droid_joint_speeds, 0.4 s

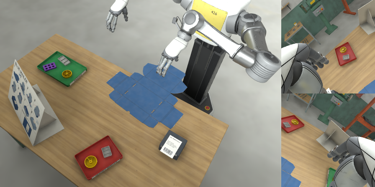R joints 48 82 -13 119 -102 91 -136, 513 -325 1234, 0 0 -100, 100 0 0, 104, tips 9 -10 133, 25 112 135, 7 113 135, -11 113 131. L joints 91 54 -61 128 70 -97 90, 585 78 1259, 0 0 -100, -100 0 0, 104, tips 9 10 133, 25 -112 135, 6 -113 135, -11 -113 131. Torso joints 798. Base. Camera 1243 474 2052, -45 -38 -81, -68 73 4

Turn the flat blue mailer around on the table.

[0.02, -0.01, -0.01, 0.01, -0.01, 0.02, 0.01, 0.00, 0.000, 0.000, 0.000, 0.000, 0.000, 0.000, 0.000, 0.000, 0.000, 0.000, 0.000, 0.000, -0.01, 0.01, 0.00, 0.01, 0.00, 0.01, 0.00, 0.00, 0.000, 0.000, 0.000, 0.000, 0.000, 0.000, 0.000, 0.000, 0.000, 0.000, 0.000, 0.000, 0.000, 0.063, -0.262, 0.061]
